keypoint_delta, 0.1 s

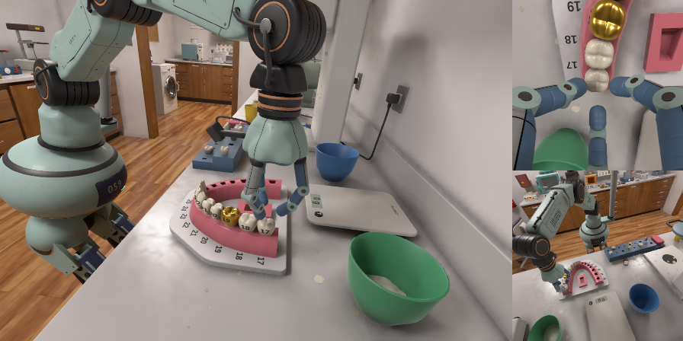R 35 229 345, -1 100 -1, 63 1 78, 26, tips 0 -20 146, 19 11 146, -18 11 146. Base. Camera 326, 3 43 90, 100 -7 0

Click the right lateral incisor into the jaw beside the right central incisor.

R495481531503500505498499498t500502498i496498498m504497498 B500500500
